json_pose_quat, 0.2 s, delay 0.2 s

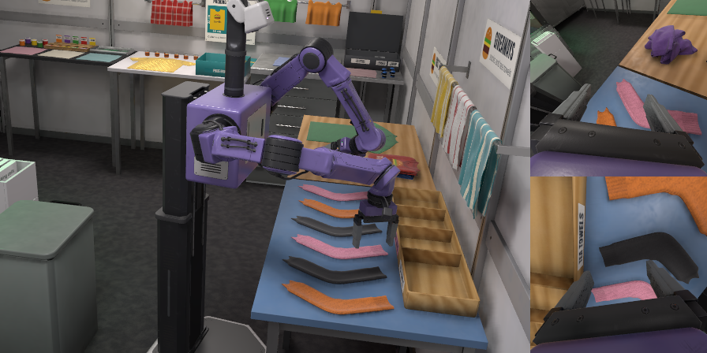R 547 -171 912, 0 0 -100, -86 -51 0, 94. L 341 310 981, -64 52 -56, 75 57 -34, 94. Base. Camera 637 -1746 1709, -24 90 -37, 96 28 6
{"right": {"position": [0.547, -0.171, 0.912], "rotation": [0.001, 0.870, -0.494, -0.001], "gripper": 0.094}, "left": {"position": [0.341, 0.310, 0.981], "rotation": [0.464, -0.462, -0.753, -0.060], "gripper": 0.094}, "base": [0.000, 0.000, 0.000]}

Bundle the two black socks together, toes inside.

{"left": {"position": [0.325, 0.175, 0.899], "rotation": [0.465, -0.705, -0.530, -0.075]}}
